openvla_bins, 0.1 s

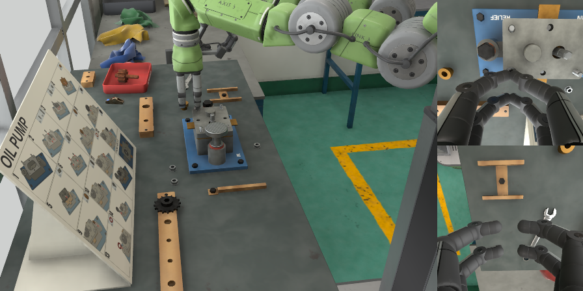R -11 -272 1340, 1 84 54, -99 9 -11, 18, tips 18 -17 131, 18 17 130, -18 17 130, -18 -17 130. L -71 -107 1114, 1 84 54, 12 54 -84, 0, tips 18 6 146, 18 -7 147, -18 -5 146, -18 5 146. Base. Camera 606, -2 -84 -54

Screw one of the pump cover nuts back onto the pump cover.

128 128 128 128 128 128 37 128 128 128 128 128 128 128 128 128 128 128 128 129 126 131 129 165 152 0 128 128 128 128 128 128 128 128 128 128 128 128 128 128 128
